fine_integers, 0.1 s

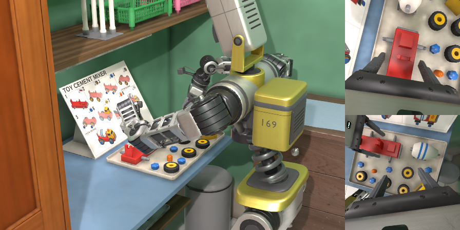R 412 -286 150, 41 20 -89, 44 -90 0, 80. L 512 -141 44, 0 -50 -87, -100 0 0, 90. Base. Camera -505 1361 913, 47 -79 -38, -86 -50 -1
41153,-28562,14959,-28806,-6621,-6869,8000,51220,-14052,4389,19249,-19309,5187,9000,0,0,0

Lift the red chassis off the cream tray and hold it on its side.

41145,-28535,14959,-28809,-6623,-6871,8000,51184,-14188,2889,19238,-19314,5187,9000,2,5,4
